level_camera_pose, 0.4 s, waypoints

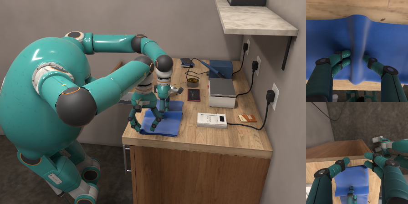R -35 531 793, 1 100 -1, -98 1 19, 35, tips 0 -26 145, 12 25 146, -12 26 146. L 40 594 997, 0 100 -1, -19 -1 -98, 30, tips 0 23 146, 12 -24 146, -12 -24 146. Base. Camera 757, -1 47 88, 100 1 0
R491633448501600499402501519035t500500500i500500500m500500500 L510648499500600499481499402030t500500500i500500500m500500500 B500500500

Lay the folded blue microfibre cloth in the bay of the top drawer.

R491633448501600499402501519034 L510649499499600499482499402016t500491499i500507500m500506500
